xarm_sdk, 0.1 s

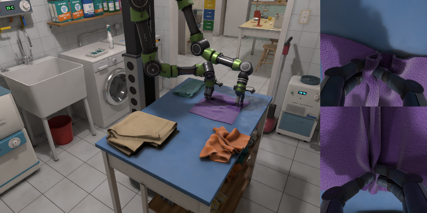R 369 107 877, -1 -1 -100, 1 -100 1, 2, tips 0 -9 141, 12 10 144, -12 10 144. L 569 108 876, 0 3 -100, 2 -100 -3, 0, tips 0 6 140, 12 -9 143, -12 -9 144. Base. Camera 916 -1221 1638, -51 70 -51, 82 57 -3
right.set_servo_cartesian([368.8, 107.5, 876.6, 179.2, 0.4, 0.8])
right.set_gripper_position(11)
right.move_thumb(0.0, -8.5, 140.7)
right.move_index(11.5, 10.3, 143.9)
right.move_middle(-11.5, 10.2, 144.1)
left.set_servo_cartesian([568.8, 107.7, 875.7, -178.6, -0.3, 1.4])
left.set_gripper_position(0)
left.move_thumb(0.0, 5.7, 140.0)
left.move_index(11.5, -9.4, 143.4)
left.move_middle(-11.5, -9.5, 143.7)
base.move(0.0, 0.0, 0.0)

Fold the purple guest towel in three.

right.set_servo_cartesian([367.6, 104.8, 876.0, 178.9, 0.6, 0.8])
right.set_gripper_position(0)
right.move_thumb(0.0, 12.5, 129.2)
right.move_index(11.5, -7.4, 135.5)
right.move_middle(-11.5, -8.7, 135.0)
left.set_servo_cartesian([567.8, 107.1, 877.0, -178.7, -0.1, 1.4])
left.move_thumb(0.0, -13.4, 128.8)
left.move_index(11.5, 8.3, 135.1)
left.move_middle(-11.5, 9.1, 135.4)
base.move(-0.1, 0.0, 0.0)
